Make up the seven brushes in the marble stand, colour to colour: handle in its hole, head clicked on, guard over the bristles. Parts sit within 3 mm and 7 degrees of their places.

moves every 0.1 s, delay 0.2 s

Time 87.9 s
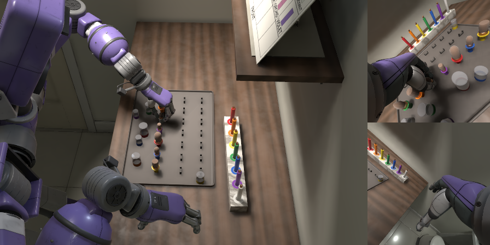C550 R488698344500600500599500513096t515488623i521606624m504606625r487607622e422679285 L476754472500600500404500526012t515467625i524439626m506440626r490459566e400690530

hold
Lt501490498i500502499m500503498
Lt501487497i499502498m500505498r500500497
Lt501489498m500504499
Li499503498m500505498r500500497
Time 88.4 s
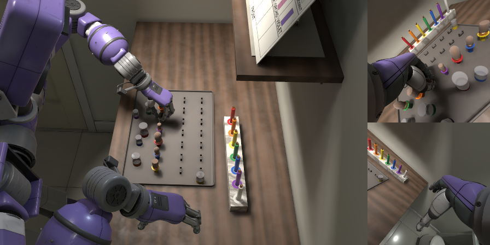C550 R488698344500600500599500513096t515488623i521606624m504606625r487607622e422679285 L476754472500600500404500526009t515468625i524445626m506443625r490459566e400690530

L501500500t501491498i499504499m500506498r500500497
L502494498t501489497i499505499
L505488496t501488496i499505498m499507497r500500497
L514484488t501487496i499506498m499509496r500499497
L523484481500501499500t502486496i499507498
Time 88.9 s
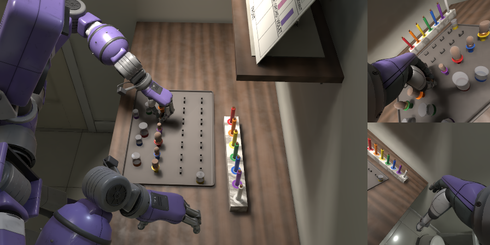C550 R488698345500600500599500513096t515488623i521606624m504606625r487607622e422679285 L476753472500600500403500526006t515465625i524444626m507443626r490459561e400690530

L530483473r500499497e538496487
L534480467500502499500t501486495r500499498e544494482
L535478462500502499500m500509495r500499498e547493477
L533480461500503499500t501490497i498505498m500508496r500499499e544492475
L531480460500503498500e541492472
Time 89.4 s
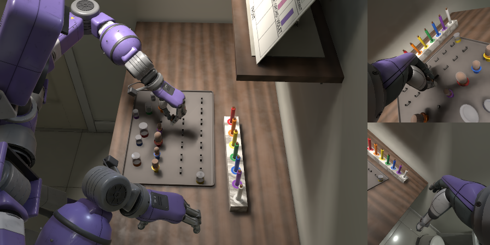C550 R488698345500600499599500513096t515488623i521606624m504606625r487607622e422679285 L489744460501600500404501528005t515464625i524444626m506444626r490458557e416688525

L530480459500503497500e539492469
L530481456500504497500i499504498
L528484456500504498500t501488496i499505498
L528484455500504498500
L527485455500503497500t501487496m499509495e529493460
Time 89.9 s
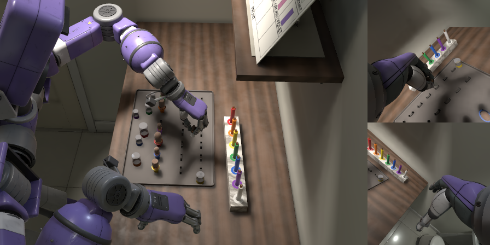C550 R488698345500600499599500513096t515488623i521606624m504606625r487607622e422679285 L507733436504600500406503534006t515465625i523444625m506444626r490457556e442684505

L527487454499503497500t502486495i499506498m499510495e527492457
L527489454499503498500t502485495
L528491454499503498500
L528493454500502498500t501486495
L528496456500502499500i498507497
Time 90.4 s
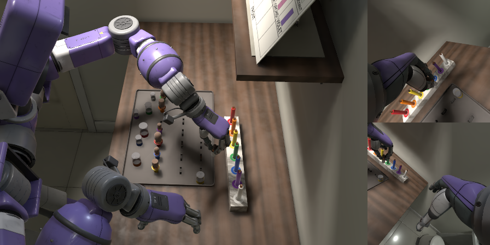C550 R488698344500600499599500513096t515488623i521606624m504606625r487607622e422679285 L520726414506600499408506539005t515464624i524444625m506444626r490457556e453681488

L527498460e510500450
L522500469500501499500e505499459
L516501479
L509501490
L503501497t500490497i499504499m500508495
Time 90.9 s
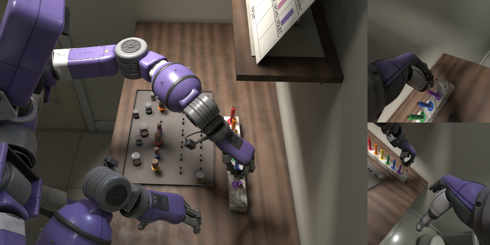C550 R488698344500600500599500513096t515488623i521606624m504606625r487607622e422679285 L534724392507600499410507543005t515464624i523444625m506444626r490457556e461681461

hold
Lm500509495
Lt500490497
L501502502
L503503503
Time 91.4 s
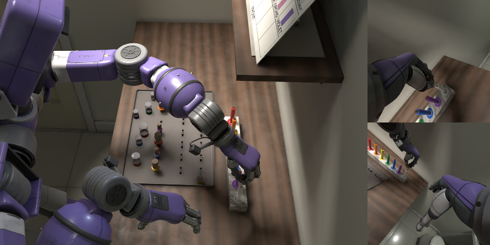C550 R488698345500600500599500513096t515488623i521606624m504606625r487607622e422679285 L536724389508600499410507543006t515465624i523444626m506444626r490457556e461681457

L502504502
L501504500t500489497
L500505500m499510495
L500505500t500488496i499505498
hold
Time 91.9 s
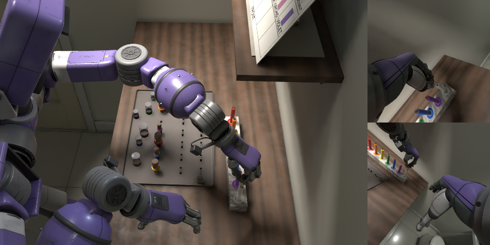C550 R488698344500600500599500513096t515488623i521606624m504606625r487607622e422679285 L537726390508600499410507543006t515465625i523444625m506444626r490457556e461682457

L500503500t500486495m500510494
Li499506498m500511494
hold
Li499505498
hold
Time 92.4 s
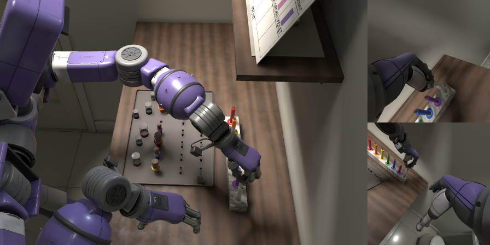C550 R488698344500600500599500513096t515488623i521606624m504606625r487607622e422679285 L537727390508600499410508543005t515465624i523445625m506444625r490457556e461683457

L500501500
L500496500
L500491500
L500491499
hold
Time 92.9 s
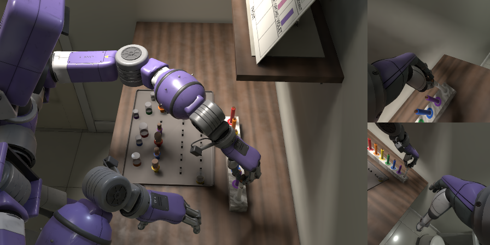C550 R488698344500600500599500513096t515488623i521606624m504606625r487607622e422679285 L537726390508600499410507543005t515465624i524445625m507444625r490457556e461682457

hold
hold
L499504500
L498507501
L499508501
L500505500
